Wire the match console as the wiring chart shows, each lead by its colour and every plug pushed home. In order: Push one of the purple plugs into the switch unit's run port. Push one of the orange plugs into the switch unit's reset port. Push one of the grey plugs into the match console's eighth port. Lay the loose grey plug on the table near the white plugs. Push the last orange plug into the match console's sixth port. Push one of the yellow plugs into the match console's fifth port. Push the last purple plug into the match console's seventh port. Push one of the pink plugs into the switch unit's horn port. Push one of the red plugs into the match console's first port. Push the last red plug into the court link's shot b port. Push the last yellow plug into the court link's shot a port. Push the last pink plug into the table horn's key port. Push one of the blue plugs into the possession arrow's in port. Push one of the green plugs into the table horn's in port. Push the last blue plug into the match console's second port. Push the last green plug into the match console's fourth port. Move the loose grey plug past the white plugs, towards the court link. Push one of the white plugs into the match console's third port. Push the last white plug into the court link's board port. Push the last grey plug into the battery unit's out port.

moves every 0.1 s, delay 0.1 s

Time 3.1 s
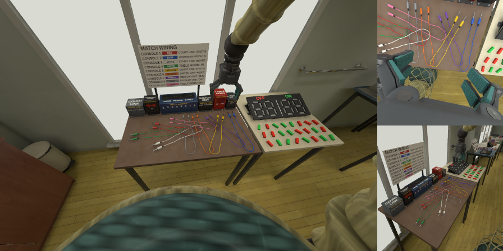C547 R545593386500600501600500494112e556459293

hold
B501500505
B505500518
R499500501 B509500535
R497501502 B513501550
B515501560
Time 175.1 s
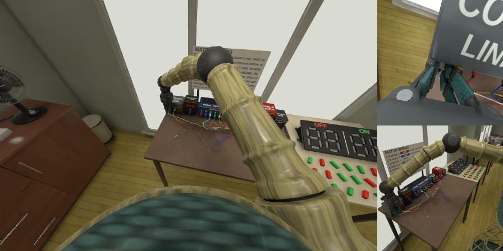C547 R462660440501600499598499478012e522543354

R501500503
R500500499
R500500498
hold
hold
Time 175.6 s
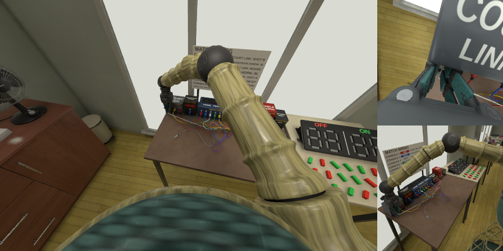C547 R462660439500600500598500479012e522542354

R500500499499500500514
R500500499499500500511
hold
hold
R500494499
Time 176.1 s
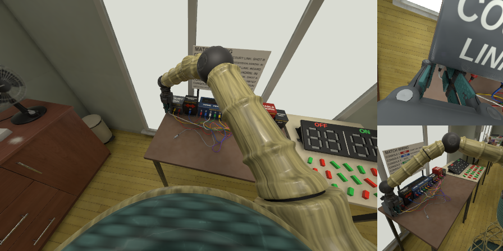C547 R462660439500600500598500479023e522543354

R500482499
R502475494501493501500
R506478483500479501500e520473497
R510484474499468500500e526475498
R512490472500463500500e528475497
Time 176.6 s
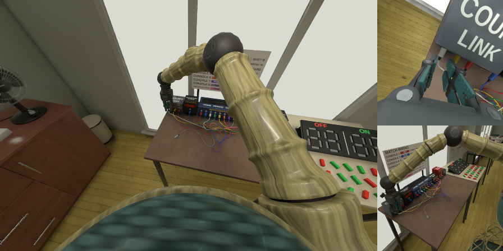C547 R465650433500600500600500506023e529531352

R512493470500460500540e529478497
R512493469499459500540
R512494470499460500540
R511497470499461500527
R511501470499461500500e529494500
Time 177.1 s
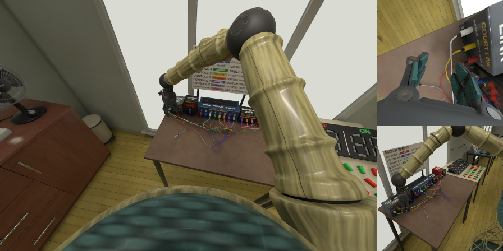C547 R471647416500600501568500574064e544520350

R512503470499460500500e530497501
R512504470499461500500e528498501
R511506469499461500500e526500501
R511507470499461500500e525502501
R511508470499460500500e525504501
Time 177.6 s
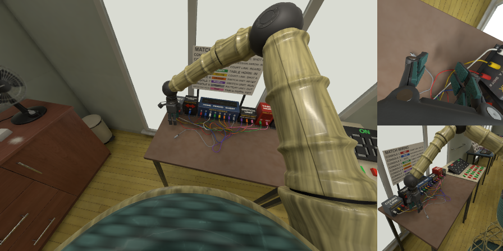C547 R477650399500600500498500600064e559520350

R512508470499461500500e524505501
R510507472499464500500e521504500
R509506476500469500500e518504500
R507506481500476500500
R504503489499485500500
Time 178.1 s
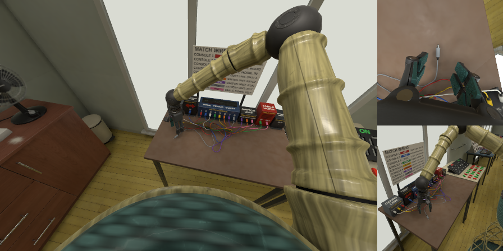C547 R482654385500600501439499580064e569521350

R501501495499494500500
hold
hold
hold
R499512502500495500460
R499525503500491500460
